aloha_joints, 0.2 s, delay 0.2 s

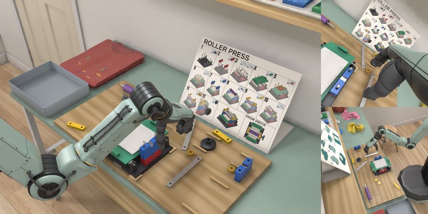R joints 11 18 108 15 -93 -20, 642 -39 156, -2 1 -100, 97 25 -1, 87, tips 19 3 149, 31 109 150, 8 109 149, -13 48 76. Torso joints 675. Base. Camera 174 -765 965, 40 67 -62, 84 -54 -4
[0.198, 0.317, 1.888, 0.270, -1.623, -0.349, 0.76, 0.019, 0.003, 0.149, 0.031, 0.109, 0.150, 0.008, 0.109, 0.149, -0.013, 0.048, 0.076, 0.675, 0.000, 0.000, 0.000]

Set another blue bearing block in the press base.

[0.300, 0.475, 1.547, 0.335, -1.468, -0.507, 0.76, 0.019, 0.002, 0.149, 0.031, 0.109, 0.150, 0.008, 0.109, 0.150, -0.013, 0.048, 0.079, 0.675, 0.000, 0.000, 0.000]
